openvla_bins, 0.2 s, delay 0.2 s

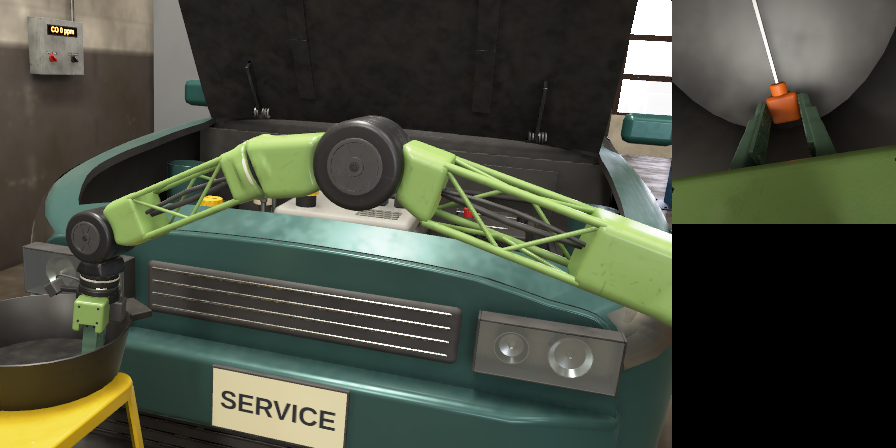R -425 246 1093, -17 96 23, -9 -25 96, 35. Base. Camera 1193, 6 -97 -24

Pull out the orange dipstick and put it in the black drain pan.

128 128 128 128 128 128 132 128 128 128
